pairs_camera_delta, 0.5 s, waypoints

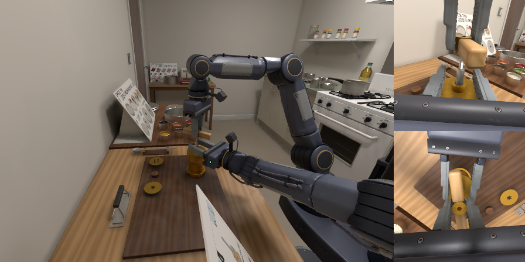R 1 3 664, -2 90 43, -50 36 -79, 22. L -2 52 688, -76 -29 58, 65 -31 70, 44. Base. Camera 1323, 2 -90 -43

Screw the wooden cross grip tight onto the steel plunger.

R: position x=+0 y=+8 z=+5 rotation rx=+0.0 ry=-0.1 rz=+0.0 grip=-5 | L: position x=+0 y=-1 z=+1 rotation rx=-0.1 ry=+0.1 rz=-0.1 grip=-44 | base forward=+0 left=+0 turn_left=+0.0
